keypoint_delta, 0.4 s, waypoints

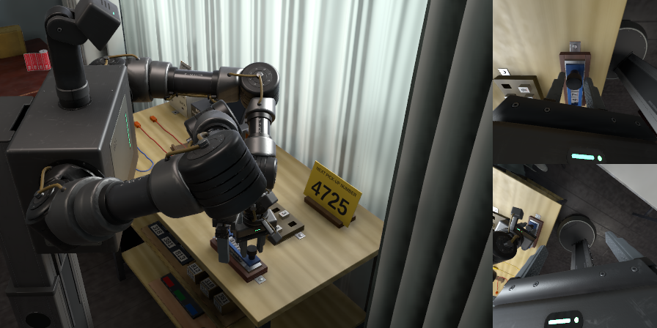R -30 832 885, 0 100 0, -22 0 -98, 110. L 17 1078 1098, -4 99 11, -92 0 -39, 36. Base. Camera 1164, 0 59 81, 100 0 0

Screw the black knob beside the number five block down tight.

R500500501501500500501500500 L496498515536502460483503488 B500500500
